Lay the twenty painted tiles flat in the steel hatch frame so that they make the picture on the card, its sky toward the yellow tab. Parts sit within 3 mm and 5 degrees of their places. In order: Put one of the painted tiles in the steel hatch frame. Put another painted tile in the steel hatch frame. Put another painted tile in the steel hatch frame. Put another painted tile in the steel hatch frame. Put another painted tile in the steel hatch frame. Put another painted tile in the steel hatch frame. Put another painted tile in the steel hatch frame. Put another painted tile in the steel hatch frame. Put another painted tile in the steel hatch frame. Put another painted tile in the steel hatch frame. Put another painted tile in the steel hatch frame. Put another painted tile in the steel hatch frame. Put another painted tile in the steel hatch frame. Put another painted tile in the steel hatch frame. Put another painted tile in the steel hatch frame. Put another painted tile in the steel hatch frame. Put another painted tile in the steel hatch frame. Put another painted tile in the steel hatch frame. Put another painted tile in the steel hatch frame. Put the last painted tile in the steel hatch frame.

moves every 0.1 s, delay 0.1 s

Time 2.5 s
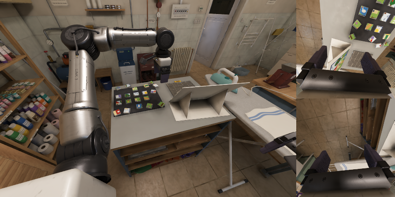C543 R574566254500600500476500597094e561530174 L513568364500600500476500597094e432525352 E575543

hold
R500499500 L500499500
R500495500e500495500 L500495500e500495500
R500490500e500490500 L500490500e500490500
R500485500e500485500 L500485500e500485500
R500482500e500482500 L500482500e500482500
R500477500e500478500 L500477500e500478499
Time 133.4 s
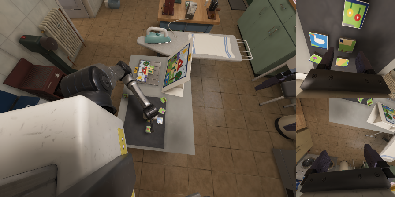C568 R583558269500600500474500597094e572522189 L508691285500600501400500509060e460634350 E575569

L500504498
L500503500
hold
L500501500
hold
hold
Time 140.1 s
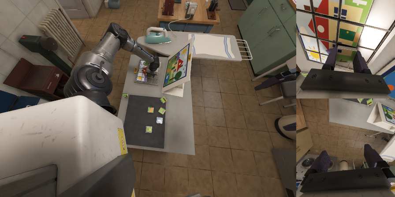C568 R583558269500600500474500597094e572522189 L509697387484599503598516485045e460593375 E575569

L500503501
L500502500
L500502500
hold
hold
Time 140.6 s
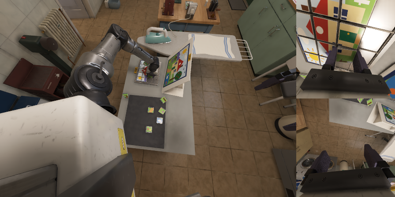C568 R583558269500600500474500597094e572522189 L509699387484599503598516485045e461594375 E575569

L500501500500500500515
hold
hold
hold
hold
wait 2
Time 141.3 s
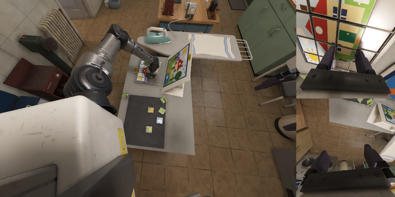C568 R583558269500600500474500597094e572522189 L509699387484599503598516485060e461594375 E575569

hold
L501496498500499500500
L501488495500497500500
L500483490500490500500
L500483483500480499500
L500487474500470498500
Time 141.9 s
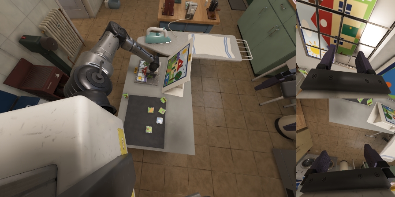C568 R583558269500600500474500597094e572522189 L509693383485599501599515499060e458590376 E575569

L500490468500465498500
L500492466500462498500
L501494465500461499500
L500496464500461499500
L501497464501461499500
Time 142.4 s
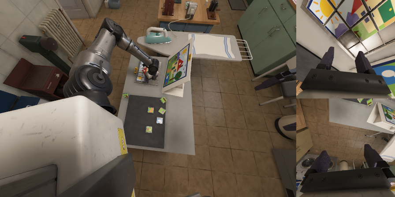C568 R583558269500600500474500597094e572522189 L509689367489599494583512555060e455588377 E575569

L501498465501461499500
L501500465501461499500e500501500
L500500465501461499500
L501500465502460499500
L501500465502460499500
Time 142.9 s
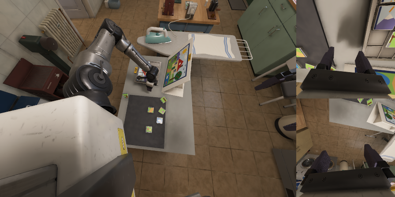C568 R583558269500600500474500597094e572522189 L510689348498600492523508597060e454589376 E575569

L500500465501461500500
L500500465501461500500
L500500465501461501500
L500501465502461501500
L500501465502461501500
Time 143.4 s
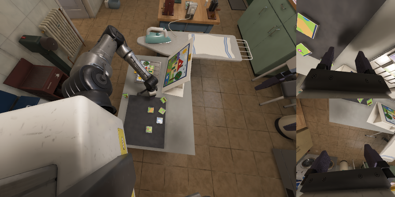C568 R583558269500600500474500597094e572522189 L510689330502600495456505589060e455597374 E575569

L501501466501461501500e508522491
L500501466501460501500e509524490
L500502466501460501500
L499503465501461502500
L500503468500465502500
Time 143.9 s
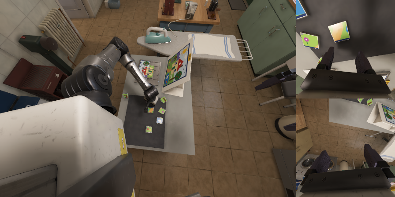C568 R583558269500600500474500597094e572522189 L510689312502600499409502540060e459610368 E575569

L500503474500471501500
L500504482500479501500
L499504490500488501500
L500504496
L500503499
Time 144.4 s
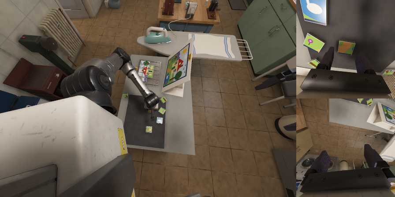C568 R583558269500600500474500597094e572522189 L510691304500600500400500509060e460619363 E575569

L500503500
L500502500
hold
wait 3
L500506500
L499513500
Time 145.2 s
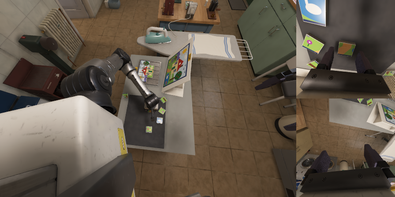C568 R583558269500600500474500597094e572522189 L510692304500600500400500509060e460619363 E575569

L499515499
L500513499
L500509500501500500500
L500505500
L499502500
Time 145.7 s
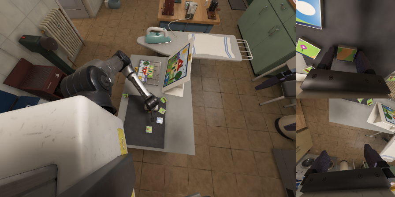C568 R583558269500600500474500597094e572522189 L509698303500600500400500509060e460622360 E575569

L500501500
hold
hold
L500500500500500500476
hold
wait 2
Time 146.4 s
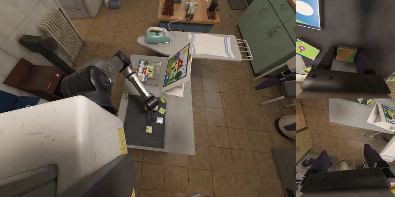C568 R583558269500600500474500597094e572522189 L509699303500600501400500509060e460622360 E575569

hold
hold
hold
hold
L500498501
L501491505499502500500e502490507
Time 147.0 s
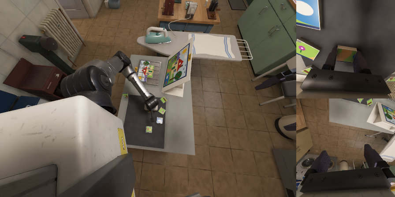C568 R583558269500600500474500597094e572522189 L509699303500600501400500509045e460622360 E575569

L502483512499506500500
L505480529500514500500
L507481544500523500500
L509486559500530500500
L509492567500533500500
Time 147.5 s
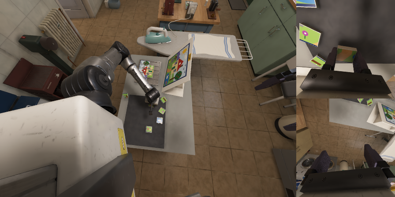C568 R583558269500600500474500597094e572522189 L512690320500600500408500539045e458607370 E575569

L510496569500534500500
L510498570500534500500
L510499570500535500500
L510500570500535500500
L510501569501535500500
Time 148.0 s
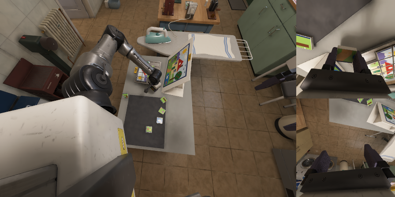C568 R583558269500600500474500597094e572522189 L517689356499600499446500584045e455593375 E575569

L510501569501535499500
L510502569500535499500
L510503568500534500500
L509506557501530500500e517507498
L507507544501524500500
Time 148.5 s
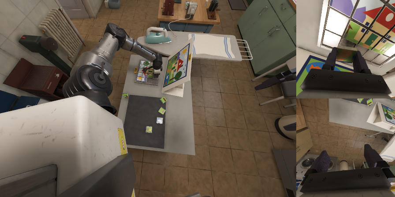C568 R583558269500600500474500597094e572522189 L522691390500600499501501600045e460594375 E575569

L504508525501515500500
L501507512501507500500
L500506502
L500504500
L500503499
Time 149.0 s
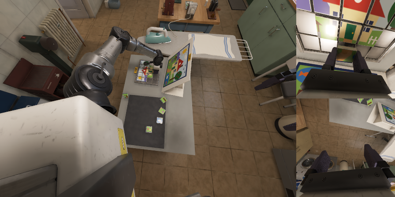C568 R583558269500600500474500597094e572522189 L523694397500600500515500599045e463596374 E575569

hold
L500501500
hold
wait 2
L501503500499501500500
L501507500
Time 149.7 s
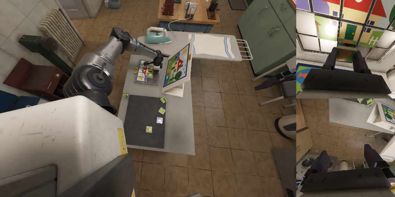C568 R583558269500600500474500597094e572522189 L523695397500600500515500599045e464597374 E575569

L501509500
L500508500
L500507500
L500505500
L500504500
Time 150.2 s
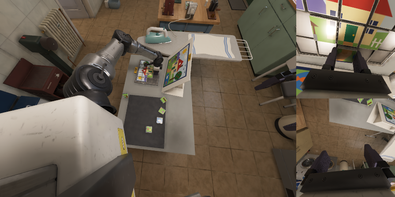C568 R583558269500600500474500597094e572522189 L523699397500600499516501599045e466600373 E575569

hold
L501502500
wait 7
L501502500500500500515
hold
hold
hold
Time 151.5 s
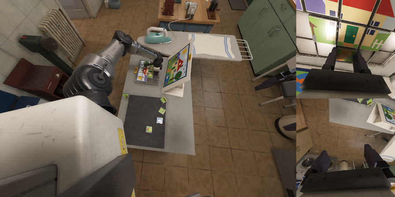C568 R583558269500600500474500597094e572522189 L523699397500600500515500599047e466600372 E575569

hold
hold
L499496498
L498488494500499500500
L494481486500495500500
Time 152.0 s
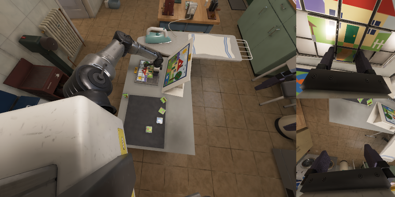C568 R583558269500600500474500597094e572522189 L523699396500600500515500599060e465599373 E575569

L490478472500490500500
L486481457500485500500
L485486445500481500500
L487492439499479500500
L490496435499479500500
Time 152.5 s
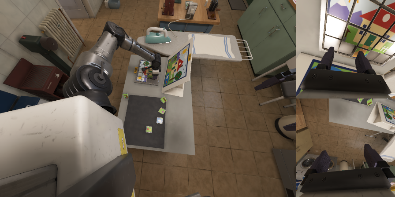C568 R583558269500600500474500597094e572522189 L518690381500600500495500600060e456591376 E575569

L494498435499479500500
L498500434499479500500
L503500435499479500500e512518495
L508500435500479500500
L513500436500479500500
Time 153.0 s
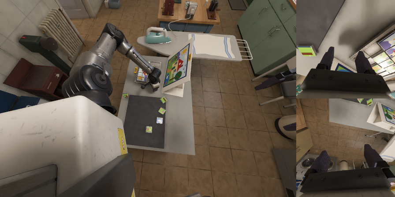C568 R583558269500600500474500597094e572522189 L516689344501600500456500590060e458596374 E575569

L517502437499479501500
L521502438499479501500
L525502440500479500500
L526503446500481500500e532537474
L523505456500484500500e529529476
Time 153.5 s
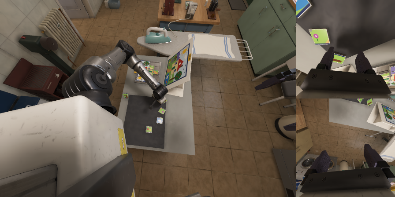C568 R583558269500600500474500597094e572522189 L525689316500600500429500571060e468613366 E575569

L518505471500489500500
L510505484500494500500
L504504493499497500500
L501504498
hold
